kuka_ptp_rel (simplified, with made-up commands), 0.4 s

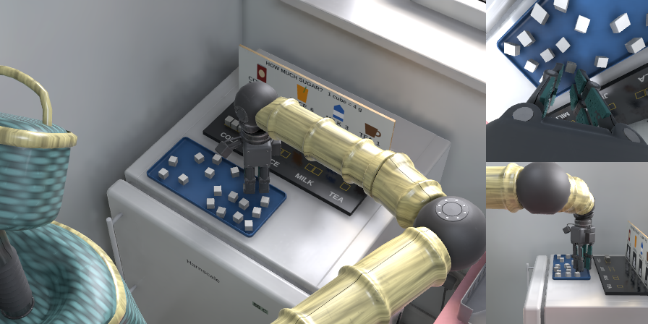R joints 93 23 79 102 90 80 -50, 690 66 889, 0 -1 -100, 78 62 -1, 24. Torso joints 645. Base. Camera -217 -559 2236, 53 38 -76, 59 -81 0

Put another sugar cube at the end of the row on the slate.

PTP_REL {A1 -0.27, A2 -0.19, A3 -0.31, A4 -0.12, A5 -0.31, A6 -0.32, A7 0.60}
GRIP(13.8)
